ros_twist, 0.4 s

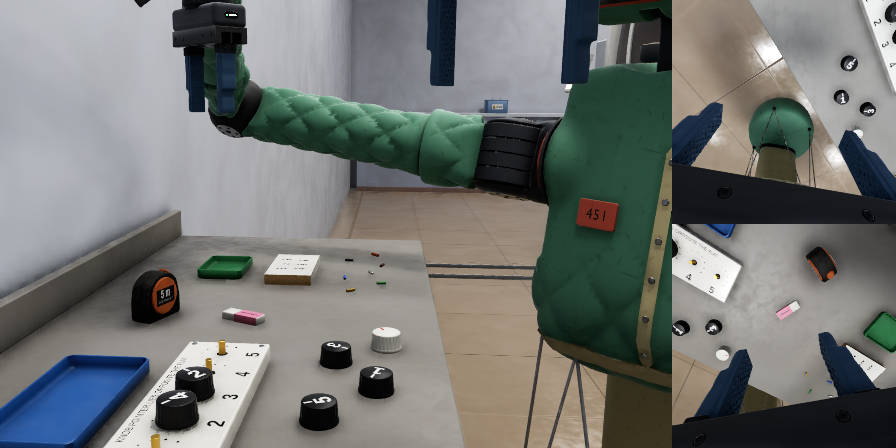R 612 -350 308, 0 0 -100, 0 -100 0, 64. L 630 120 338, 0 0 -100, 0 -100 0, 110. Camera 1068 437 315, -64 -75 -18, -76 65 1

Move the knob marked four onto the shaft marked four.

right_twist: {linear: {x: 0.088, y: 0.094, z: -0.125}, angular: {x: -0.01, y: 0.00, z: -0.07}}
right_gripper: {position: 0.052}
left_twist: {linear: {x: -0.001, y: 0.000, z: 0.000}, angular: {x: 0.00, y: 0.00, z: 0.00}}
left_gripper: {position: 0.110}
